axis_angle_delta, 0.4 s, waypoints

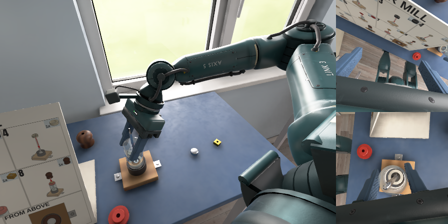R 378 -117 120, -2 51 -86, 100 3 0, 48. L 392 141 307, 0 0 -100, 0 -100 0, 110. Base. Head -35 40. Camera 99 -48 467, 63 -44 -64, -57 -82 0

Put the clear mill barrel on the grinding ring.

right position: 0.2 0.0 -0.8; rotation: 0.00 0.00 -1.00 10.3; gripper: 3.8
left position: 0.0 0.0 0.0
